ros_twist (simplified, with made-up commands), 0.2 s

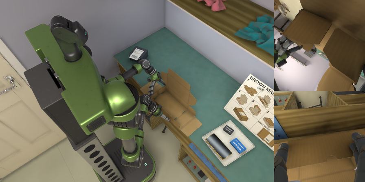R 388 -58 803, 44 15 -89, -8 99 13, 126, tips 0 -76 146, 12 74 147, -12 73 147. L 480 63 823, -28 -82 -51, 88 -1 -47, 126, tips 0 92 134, 12 -89 137, -12 -90 137. Base. Camera -48 -636 2121, 25 52 -82, 82 -57 -11

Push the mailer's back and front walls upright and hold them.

right_twist: {linear: {x: 0.000, y: 0.000, z: 0.000}, angular: {x: 0.00, y: 0.00, z: 0.00}}
right_gripper: {position: 0.126}
right_thumb: {thumb_x: 0.000, thumb_y: 0.000, thumb_z: 0.000}
right_index: {index_x: 0.000, index_y: 0.000, index_z: 0.000}
right_middle: {middle_x: 0.000, middle_y: 0.000, middle_z: 0.000}
left_twist: {linear: {x: -0.010, y: -0.005, z: -0.028}, angular: {x: 0.29, y: -0.32, z: -0.03}}
left_gripper: {position: 0.126}
left_thumb: {thumb_x: 0.000, thumb_y: 0.000, thumb_z: 0.000}
left_index: {index_x: 0.000, index_y: 0.000, index_z: 0.000}
left_middle: {middle_x: 0.000, middle_y: 0.000, middle_z: 0.000}
cmd_vel: {linear: {x: 0.000, y: 0.000}, angular: {z: 0.00}}
